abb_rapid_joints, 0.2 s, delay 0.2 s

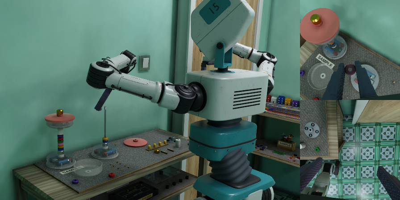R joints 122 58 -93 98 -69 111 -137, 420 -320 316, 0 0 -100, 0 -100 0, 128. L joints 118 59 -101 115 -101 104 -78, 471 363 260, 31 40 -87, 78 -62 -1, 24. Torso joints 363. Base. Camera -855 1059 621, 78 -58 -21, -59 -81 3
T_ROB_R: MoveAbsJ [121.9,58.4,-93.3,97.7,-69.5,111.0,-137.3], vmax, fine, tool0;
T_ROB_R: g_MoveTo 128.0;
T_ROB_L: MoveAbsJ [118.4,58.8,-101.3,114.9,-100.6,103.9,-78.1], vmax, fine, tool0;
T_ROB_L: g_MoveTo 24.4;
Set_torso [362.6];
Set_base [0.0,0.0,0.0];

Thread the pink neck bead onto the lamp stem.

T_ROB_R: MoveAbsJ [121.9,58.4,-93.3,97.7,-69.4,111.0,-137.3], vmax, fine, tool0;
T_ROB_L: MoveAbsJ [117.9,49.7,-99.0,109.4,-98.1,104.6,-75.9], vmax, fine, tool0;
T_ROB_L: g_MoveTo 0.0;
Set_base [-0.1,0.0,0.0];
